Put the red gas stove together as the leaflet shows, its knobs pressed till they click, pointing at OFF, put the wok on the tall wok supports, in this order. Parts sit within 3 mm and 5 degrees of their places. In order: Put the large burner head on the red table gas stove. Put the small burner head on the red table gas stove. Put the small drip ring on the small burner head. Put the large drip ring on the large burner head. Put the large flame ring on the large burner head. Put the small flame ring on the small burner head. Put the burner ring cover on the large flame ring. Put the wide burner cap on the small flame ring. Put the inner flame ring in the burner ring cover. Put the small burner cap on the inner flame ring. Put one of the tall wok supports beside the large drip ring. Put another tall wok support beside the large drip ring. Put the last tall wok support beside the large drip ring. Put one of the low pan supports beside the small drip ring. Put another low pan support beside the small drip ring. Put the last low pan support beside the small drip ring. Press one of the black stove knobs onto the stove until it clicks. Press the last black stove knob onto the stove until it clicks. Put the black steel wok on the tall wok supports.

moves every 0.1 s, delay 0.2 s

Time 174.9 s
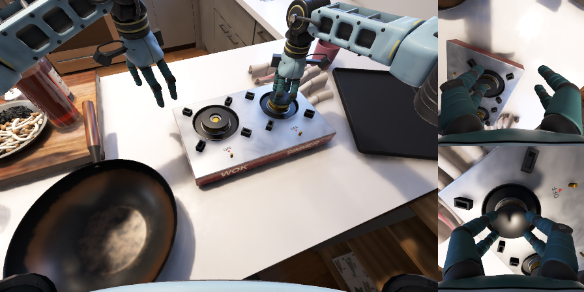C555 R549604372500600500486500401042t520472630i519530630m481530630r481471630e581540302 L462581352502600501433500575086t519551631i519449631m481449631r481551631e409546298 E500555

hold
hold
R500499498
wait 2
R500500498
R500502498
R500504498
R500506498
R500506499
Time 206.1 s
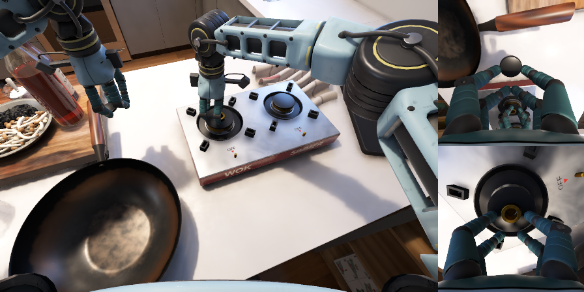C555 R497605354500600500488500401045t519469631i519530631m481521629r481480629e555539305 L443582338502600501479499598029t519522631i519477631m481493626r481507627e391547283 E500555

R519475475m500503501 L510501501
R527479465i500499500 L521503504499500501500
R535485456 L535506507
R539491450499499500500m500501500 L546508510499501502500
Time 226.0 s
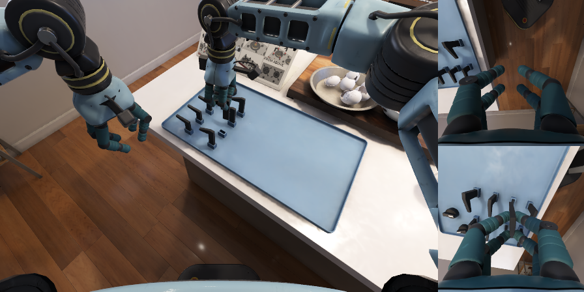C555 R504591354499600501475501403001t519494630i519511630m481510631r481493630e563532303 L455582315502600501430502429020t519518631i519482631m481482631r481518631e389549281 E500555

R552456484509449506500 L533511524
R558464482511450506500e573492473 L541514530500499501500
R562470480511452505500e571497468 L545516533
R564477479510463503500t499528481 L547519535501497500500
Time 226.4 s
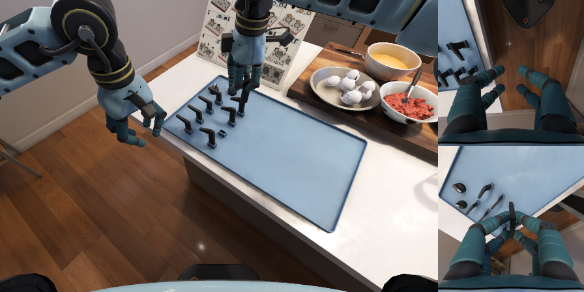C555 R516577351493600507523508403001t519494630i519511630m481510631r481493630e577527300 L462585320501600499430500429020t519518631i519482631m481482631r481518631e395550287 E500555

R565483479508474502500 L547520536501495500500
R565488479507479500500 L546523536502493500500
R565492479506479498500 L545524535502492500500
R561495480506477496500 L540526531502492500500
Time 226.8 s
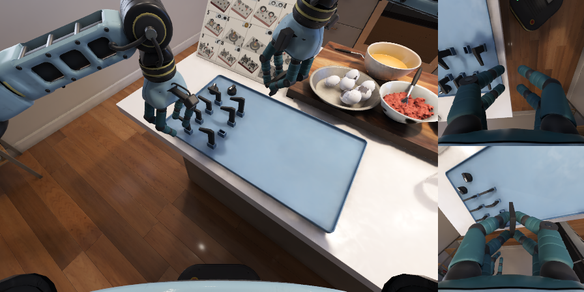C555 R538570344485598515560521423001t519494630i519511630m481510631r481493630e603528286 L478591333500600498433499426020t519518631i519482631m481482631r481518631e412552300 E500555

R554497482505477495500 L534526526502493500500
R542502486502481494500 L524524518
R529506490500486494500 L515521512502497499500
R516506494 L507514506
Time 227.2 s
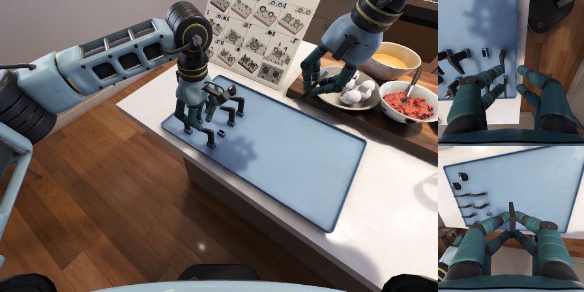C555 R556569339485597517577523441001t519494630i519511630m481510631r481493630e614533274 L490600342499600499439499421020t519518631i519482631m481482631r481518631e424554304 E500555

R506504496499496497500 L502508502501499499500
R501501498
hold
hold
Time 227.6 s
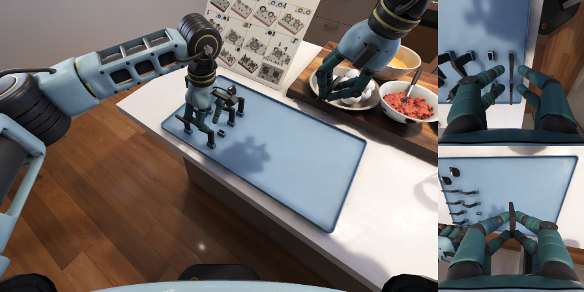C555 R560570337487598515582519446001t519494630i519511630m481510631r481493630e616534273 L492603344500600500440500420020t519518631i519482631m481482631r481518631e427556305 E500555

hold
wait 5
R497499498t500527482i500457463m500457462r500540464 L498499499
L497499499
hold
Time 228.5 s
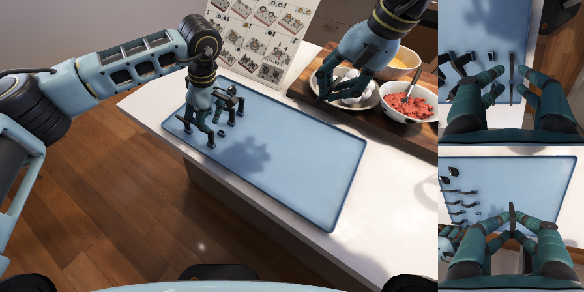C555 R560570337488598515582519446001t519494630i519511630m481510631r481493630e616534273 L492603344500600500440500420020t519518631i519482631m481482631r481518631e427556305 E500555

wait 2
L499500499
hold
L499502499
L499506499
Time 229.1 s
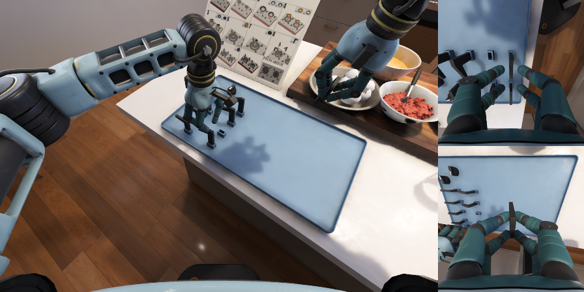C555 R560570337488598515582519446001t519494630i519511630m481510631r481493630e616534273 L492603344500600500440500420020t519518631i519482631m481482631r481518631e426556305 E500555

L499511498
L499517498500499500500
L499520498
L498521499
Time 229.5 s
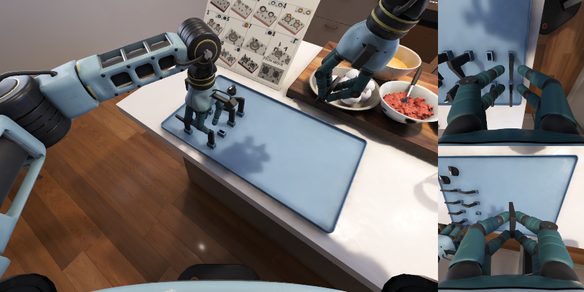C555 R560570337488598515582519446001t519494630i519511630m481510631r481493630e616534273 L492606344500600500440500420020t519518631i519482631m481482631r481518631e426557304 E500555

L499519499
L498515499
L499511498
L499506498
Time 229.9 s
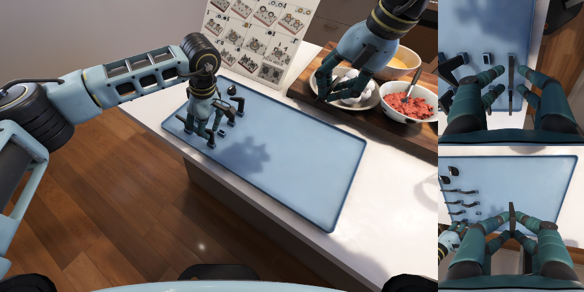C555 R560570337488598515582519446001t519494630i519511630m481510631r481493630e616534273 L492612344500600500441500419020t519518631i519482631m481482631r481518631e426559304 E500555

hold
hold
Rt500527483m500457461
hold
Lt500496500i500504500m500503500r500496500
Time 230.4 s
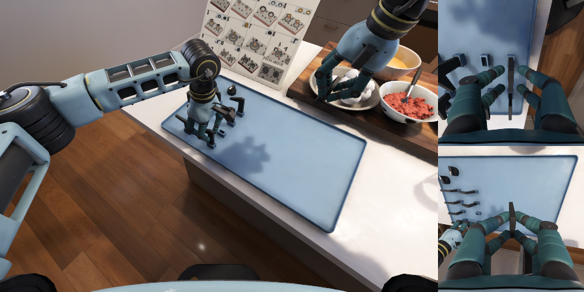C555 R560570337488598515582519446001t519494630i519511630m481510631r481493630e616534273 L492614344500600500441500419020t519518631i519482631m481482631r481518631e426560304 E500555

Lt500494500i500505500m500504500r500495500
Li500505500m500504500r500495500
Lt500494500i500505500m500504500r500495500
Lt500494500i500505500m500504500r500495500
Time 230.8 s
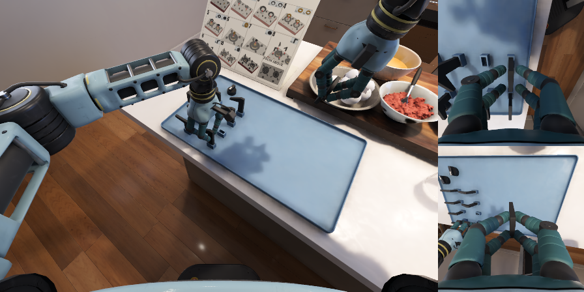C555 R560570337488598515582519446001t519493630i519510630m481510630r481493630e616534273 L492614344500600500441500419012t519514631i519485631m481484631r481515631e426560304 E500555

Lt500494500i500505500m500504500r500495500
Lt500499500i500501500m500504500r500495500
Lt500498499i500502499m500501500r500499500
Lt500488494i500518491m500515493r500485492
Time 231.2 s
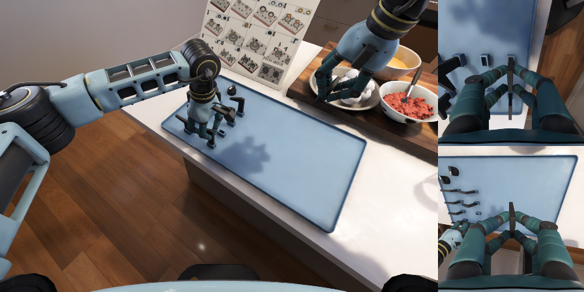C555 R560570337488598515582519446001t519493630i519510630m481510630r481493630e616534273 L492614344500600500441500419005t519509632i519488632m481488631r481510631e426560304 E500555

Lt500476486i500535478m500532480r500468479
Lt500468477i500545462m500543464r500458463
Li500544462
hold
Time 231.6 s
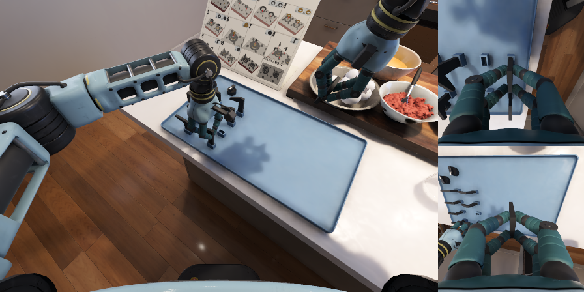C555 R560570337488598515582519446001t519493630i519510630m481510630r481493630e616534273 L492615344500600500441500419001t519507631i519490631m481490630r481508630e426560304 E500555

Lt500470479r500460465
L499499499
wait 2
L499489499
L499479499500499500500
L499470499500491500500
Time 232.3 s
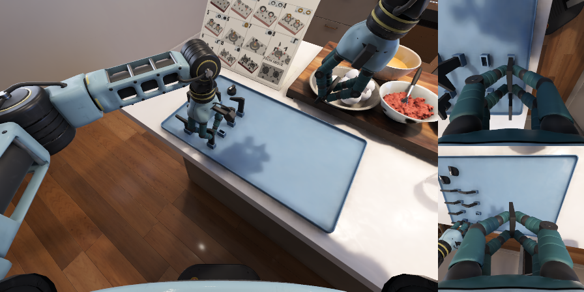C555 R560570337488598515582519446001t519493630i519510630m481510630r481493630e616534273 L492614344500600500441500419001t519507630i519490631m481490630r481507630e426560304 E500555

L499468498500481500500
L499470499500469500500
L499474498500459500500
L499476499500453500500
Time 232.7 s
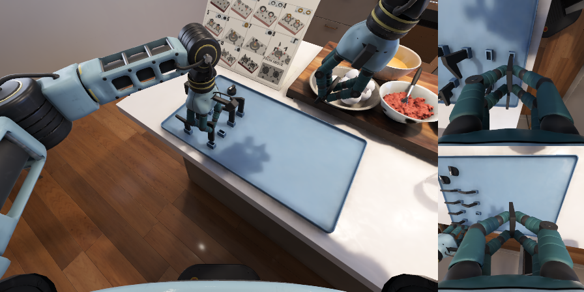C555 R560570337488598515582519446001t519493630i519510630m481510630r481493630e616534273 L492605344500600500455500411001t519507630i519490631m481490630r481507630e426556304 E500555

L499478499500450500500
L499478499500449500500
L499478499501448500500
L499478498501448500500
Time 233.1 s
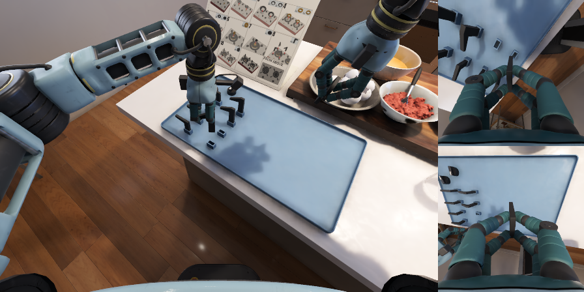C555 R560570337488598515582519446001t519493630i519510630m481510630r481493630e616534273 L492599344500600500499500400001t519507630i519490631m481490630r481507630e427554305 E500555

L499478498501448500500
L499478498500448500500
L499479499500448500500e502482500
L500479499500448500500e503481500
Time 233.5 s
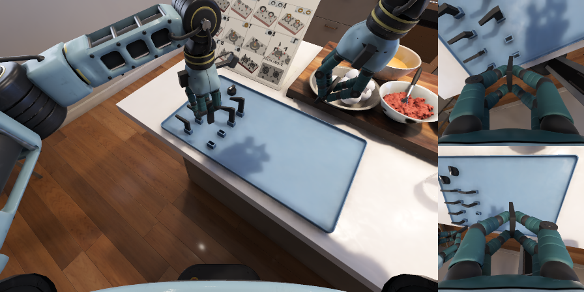C555 R560570337488598515582519446001t519493630i519510630m481510630r481493630e616534273 L492592344500600500553500415001t519507630i519490631m481490630r481507630e427552305 E500555

Rt500526484m500457460 L499479499500448499500
L499478498501448498500
L498478498502448496500t500471480i500544461
L498478498502448494500
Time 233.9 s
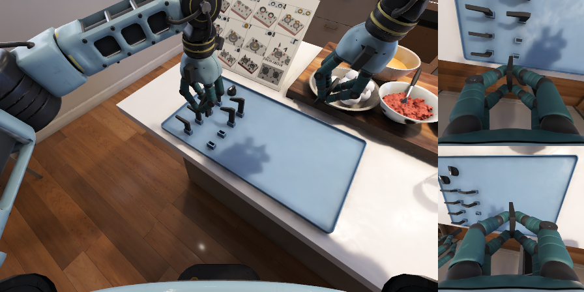C555 R560571337488598515582519446001t519493630i519510630m481510630r481493630e616534273 L492586344500600500591500458001t519507630i519490631m481490630r481507630e428547305 E500555

L498478498502448492500
L498478498502448491500
L499479498501449490500
L499480498500452490500
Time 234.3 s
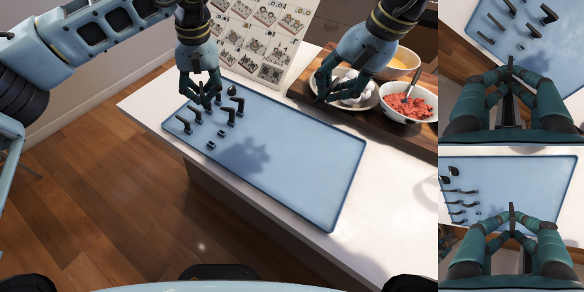C555 R560571337488598515582519446001t519493630i519510630m481510630r481493630e616534273 L492579344506600504599494514001t519507630i519490631m481490630r481507630e425544304 E500555

L498482498499456490500
L498485498499464491500
L498488499499472493500
L499492499499483496500
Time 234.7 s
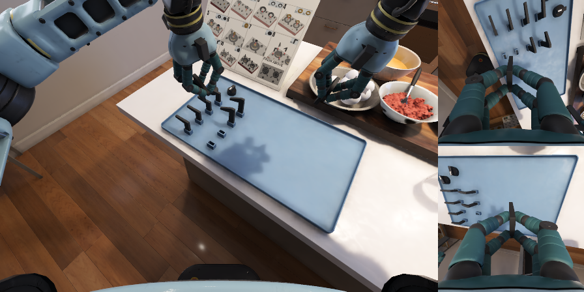C555 R560571337488598515582519446001t519493630i519510630m481510630r481493630e616534273 L492573344513599509577484561001t519507630i519490631m481490630r481507630e422543303 E500555

hold
hold
hold
hold
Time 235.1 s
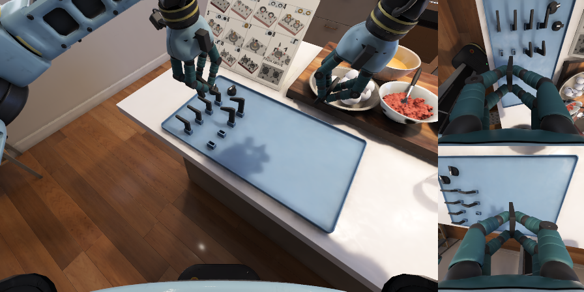C555 R560571337488598515582519446001t519493630i519510630m481510630r481493630e616534273 L492571344516598511563482575001t519507630i519490631m481490630r481507630e420542302 E500555

hold
B500498499
B500493496
R500499499 B500488493
B501483490
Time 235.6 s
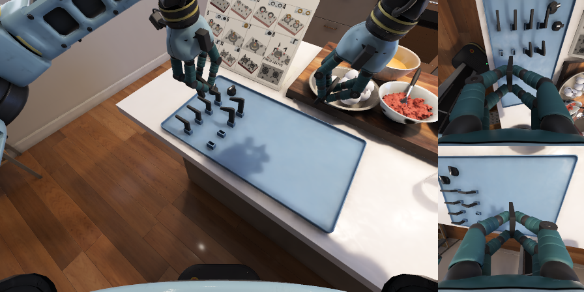C555 R560571337488598515582518446001t519493630i519510630m481510630r481493630e616534273 L492571344516598511563482575001t519507630i519490631m481490630r481507630e420542302 E500555

B501478487
B501472483
B500468481
Lt499471481m500542464 B500463478
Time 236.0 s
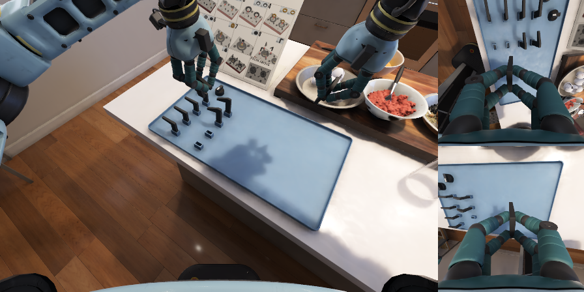C555 R560571337488598515582518446001t519493630i519510630m481510630r481493630e615534274 L492571344516598511563482575001t519507630i519490631m481490630r481507630e419542302 E500555

B500459476
B501455473
B501452471
B501448469
